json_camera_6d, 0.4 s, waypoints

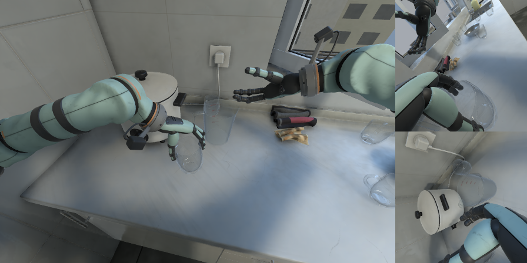R 108 -113 374, -99 -14 -1, -6 32 94, 76, tips 12 -5 104, 18 84 105, 3 83 105. L -26 50 411, 13 78 61, -90 35 -26, 66, tips 13 -1 105, 18 -80 105, 3 -80 105. Base. Head 0 32. Camera 474, 0 -72 -70
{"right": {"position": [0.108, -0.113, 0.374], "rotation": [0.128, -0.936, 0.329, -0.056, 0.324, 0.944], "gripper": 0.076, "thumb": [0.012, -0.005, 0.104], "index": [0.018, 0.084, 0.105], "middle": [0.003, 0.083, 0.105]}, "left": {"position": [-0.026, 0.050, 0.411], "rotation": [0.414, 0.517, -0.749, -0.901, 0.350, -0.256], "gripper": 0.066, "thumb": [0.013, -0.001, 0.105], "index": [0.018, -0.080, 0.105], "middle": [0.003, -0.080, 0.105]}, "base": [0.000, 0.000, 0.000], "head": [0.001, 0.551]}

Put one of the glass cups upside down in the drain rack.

{"right": {"position": [0.108, -0.113, 0.374], "rotation": [0.128, -0.936, 0.329, -0.056, 0.325, 0.944], "gripper": 0.076, "thumb": [0.013, -0.005, 0.104], "index": [0.018, 0.083, 0.105], "middle": [0.003, 0.083, 0.105]}, "left": {"position": [-0.023, 0.015, 0.402], "rotation": [0.516, 0.259, -0.816, -0.789, 0.513, -0.337], "gripper": 0.051, "thumb": [0.015, -0.034, 0.103], "index": [0.017, -0.053, 0.104], "middle": [0.003, -0.070, 0.105]}, "base": [0.000, 0.000, 0.000], "head": [0.003, 0.552]}
